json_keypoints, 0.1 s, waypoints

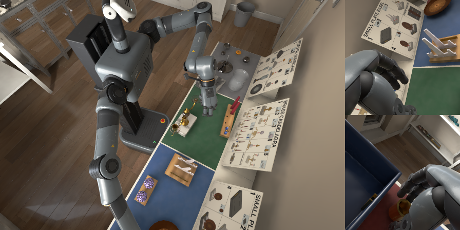R 254 -783 29, -1 -1 -100, -100 1 1, 44, tips 17 17 124, 26 77 125, 6 77 125, -13 40 67. L 483 -87 283, 3 5 -100, -50 86 2, 39, tips 17 -19 124, 26 -74 125, 6 -75 125, -13 -40 66. Base. Camera 459 -513 996, -14 43 -89, 95 31 0
{"right": {"points": [254.9, -782.1, 149.0, 286.0, -783.5, 28.7, 222.1, -782.8, 29.2], "thumb": [16.7, 16.7, 123.6], "index": [26.3, 76.9, 124.7], "middle": [5.6, 77.3, 124.5], "ring": [-13.1, 40.2, 67.2]}, "left": {"points": [479.2, -92.7, 402.6, 468.3, -61.7, 283.5, 498.0, -112.6, 282.1], "thumb": [17.1, -19.0, 123.8], "index": [26.0, -74.2, 125.1], "middle": [5.6, -74.5, 124.9], "ring": [-13.1, -40.0, 66.3]}, "base": [0.0, 0.0, 0.000]}

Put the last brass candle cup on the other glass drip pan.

{"right": {"points": [254.7, -782.5, 148.9, 282.6, -783.3, 28.7, 224.9, -783.0, 29.1], "thumb": [16.7, 21.7, 123.6], "index": [26.3, 71.9, 124.7], "middle": [5.6, 72.4, 124.5], "ring": [-13.1, 40.3, 67.4]}, "left": {"points": [478.2, -91.9, 402.7, 468.0, -61.8, 283.3, 497.5, -113.3, 282.5], "thumb": [17.0, -19.1, 123.8], "index": [26.3, -74.2, 125.0], "ring": [-13.3, -40.0, 66.4]}, "base": [0.4, 0.0, 0.000]}
